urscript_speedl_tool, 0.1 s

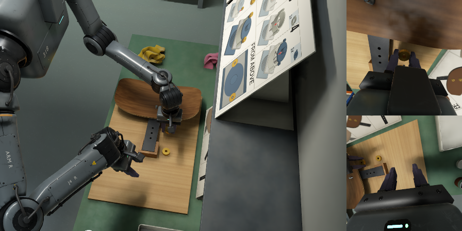R -76 1162 583, 41 91 5, -20 14 -97, 44. L 40 1288 824, 0 100 0, 99 0 -13, 31. Base. Camera 1349, 4 82 57, 100 -5 0

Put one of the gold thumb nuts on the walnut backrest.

speedl(in_tool([0.000, 0.000, 0.000, 0.00, 0.00, 0.00]), a=5) # right
rq_move(137) # right
speedl(in_tool([0.040, -0.040, -0.148, 0.02, -0.05, -0.27]), a=5) # left
rq_move(255) # left
set_base([0.000, 0.000, 0.00])
